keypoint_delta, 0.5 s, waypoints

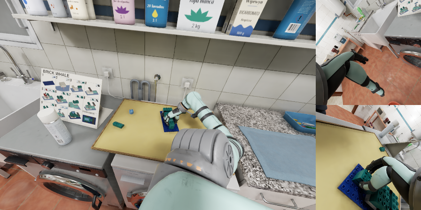R 121 530 504, 0 100 3, -99 1 -13, 26, tips 12 18 104, 20 57 105, 5 57 105. L -525 337 -16, 0 100 0, 91 0 -41, 81, tips 13 10 103, 18 -89 104, 3 -90 105. Base. Head -66 36. Camera 1431, 4 61 79, 100 -7 0

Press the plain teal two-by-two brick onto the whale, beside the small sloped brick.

R499511500485501497516501502t503530490i498485496m500487495 L500500500 B500500500
